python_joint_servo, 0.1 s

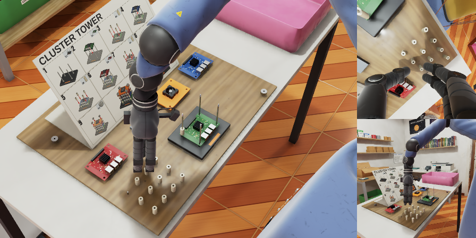R joints 123 9 -117 121 -43 20 54, 523 159 84, -13 18 -98, -86 47 20, 30, tips 0 -27 177, 15 25 178, -15 26 178. Torso joints 554. Camera -79 463 1088, 51 -35 -78, -57 -82 0
arm.servo_j([2.139, 0.150, -2.035, 2.108, -0.749, 0.351, 0.934])
arm.gripper.move(0.030)
arm.move_thumb(0.000, -0.027, 0.177)
arm.move_index(0.015, 0.025, 0.178)
arm.move_middle(-0.015, 0.026, 0.178)
torso.move(0.554)

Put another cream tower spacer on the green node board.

arm.servo_j([2.104, 0.103, -2.019, 2.091, -0.749, 0.307, 0.985])
arm.move_thumb(0.000, -0.026, 0.176)
arm.move_index(0.015, 0.026, 0.178)
arm.move_middle(-0.015, 0.025, 0.178)
